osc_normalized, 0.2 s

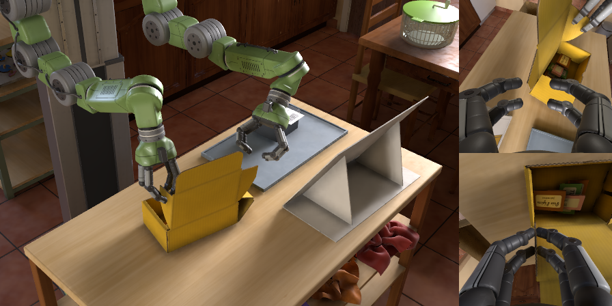R 625 -99 168, 27 -1 -96, 6 100 1, 0, tips 17 -6 146, 18 7 146, -18 8 147, -18 -7 146. L 645 164 189, 28 -63 -72, -88 -47 6, 39, tips 18 28 130, 18 -27 131, -18 -27 130, -18 27 131. Base. Camera 1579 -599 1068, -66 48 -59, 57 82 3

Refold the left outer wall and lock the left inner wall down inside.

[0.000, 0.000, 0.000, 0.000, 0.000, 0.000, 1.00, 0.000, 0.000, 0.000, 0.000, 0.000, 0.000, 0.000, 0.000, 0.000, 0.000, 0.000, 0.000, -0.041, 0.044, -0.049, -0.132, 0.167, 0.291, 0.37, 0.000, 0.000, 0.000, 0.000, 0.000, 0.000, 0.000, 0.000, 0.000, 0.000, 0.000, 0.000, 0.000, 0.000, 0.000]
